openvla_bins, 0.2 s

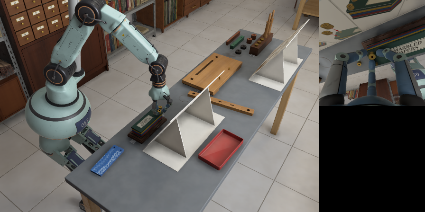R 0 19 1422, 1 77 64, -100 3 -1, 26, tips 0 -21 146, 18 11 146, -18 11 146. Base. Camera 1004, -1 -77 -64

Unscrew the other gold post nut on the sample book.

128 128 128 128 132 132 46 128 128 128 128 128 128 128 128 128 128 128 128
